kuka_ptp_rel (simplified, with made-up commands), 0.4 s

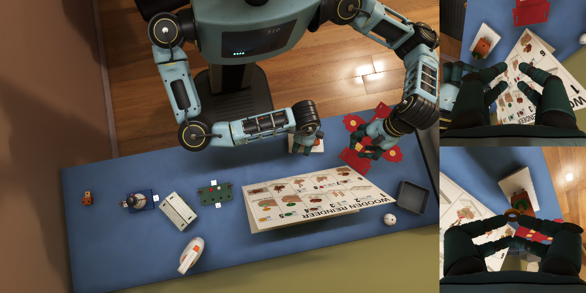R joints 67 1 -81 96 57 -85 -54, 387 147 858, 18 25 -95, -81 58 0, 13, tips 19 -15 109, 19 14 109, -19 6 108, -19 -6 108. L joints 44 61 -26 116 -97 102 73, 450 267 968, 16 -22 -96, 86 51 3, 17, tips 18 17 131, 19 -16 131, -19 -17 131, -19 16 131. Torso joints 641. Base. Camera 529 -186 1869, -18 4 -98, 19 98 0

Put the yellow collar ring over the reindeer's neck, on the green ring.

R: PTP_REL {A1 -0.68, A2 -2.50, A3 -1.29, A4 -3.41, A5 -0.57, A6 2.40, A7 -3.20}
R: GRIP(0.0)
L: PTP_REL {A1 0.05, A2 -0.06, A3 -0.05, A4 0.00, A5 -0.04, A6 0.04, A7 0.05}
L: GRIP(16.8)
